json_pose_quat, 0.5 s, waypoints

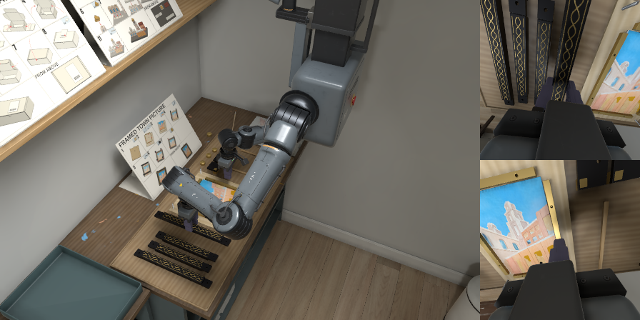R 340 65 81, 0 -1 -100, 0 -100 1, 0. L 340 379 96, 0 0 -100, 0 -100 0, 29. Base. Camera -240 1229 1370, 30 -67 -68, -90 -43 2
{"right": {"position": [0.340, 0.065, 0.081], "rotation": [0.003, 1.000, 0.001, 0.002], "gripper": 0.000}, "left": {"position": [0.340, 0.379, 0.096], "rotation": [0.002, -1.000, 0.000, -0.002], "gripper": 0.029}, "base": [0.000, 0.000, 0.000]}

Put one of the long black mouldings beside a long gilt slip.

{"right": {"rotation": [0.002, 1.000, 0.001, 0.002]}, "left": {"position": [0.341, 0.289, 0.086], "rotation": [0.000, -1.000, 0.001, -0.002], "gripper": 0.001}}
